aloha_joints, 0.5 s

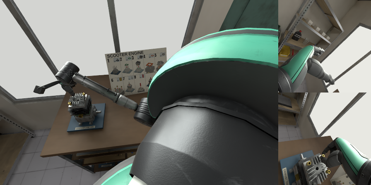R joints 25 14 -17 97 3 -80 25, 565 -185 199, 7 -2 -100, 99 -12 7, 1, tips 14 36 123, 16 58 126, 7 45 63, -10 42 56, -22 42 51. L joints -1 24 51 130 78 -65 55, 402 387 520, 63 -77 -9, -78 -61 -14, 96, tips 15 12 123, 21 -106 124, 4 -106 125, -13 -107 122, -28 -104 102. Torso joints 445. Base. Head -54 48. Camera 47 -64 643, 39 -55 -74, -81 -58 0
[-0.014, 0.424, 0.889, 2.269, 1.361, -1.138, 0.953, 1.00, 0.015, 0.012, 0.123, 0.021, -0.106, 0.124, 0.004, -0.106, 0.125, -0.013, -0.107, 0.122, -0.028, -0.104, 0.102, 0.440, 0.241, -0.303, 1.697, 0.059, -1.395, 0.435, 0.01, 0.014, 0.036, 0.123, 0.016, 0.058, 0.126, 0.007, 0.045, 0.063, -0.010, 0.042, 0.056, -0.022, 0.042, 0.051, 0.445, 0.000, 0.000, 0.000, -0.948, 0.830]

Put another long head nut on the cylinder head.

[-0.015, 0.424, 0.891, 2.270, 1.362, -1.138, 0.952, 1.00, 0.015, 0.012, 0.123, 0.021, -0.106, 0.124, 0.004, -0.106, 0.125, -0.013, -0.107, 0.122, -0.028, -0.104, 0.102, 0.439, 0.241, -0.303, 1.698, 0.058, -1.394, 0.437, 0.14, 0.015, 0.025, 0.125, 0.015, 0.065, 0.125, 0.007, 0.043, 0.070, -0.010, 0.040, 0.062, -0.021, 0.040, 0.056, 0.445, 0.000, 0.000, 0.000, -0.948, 0.830]
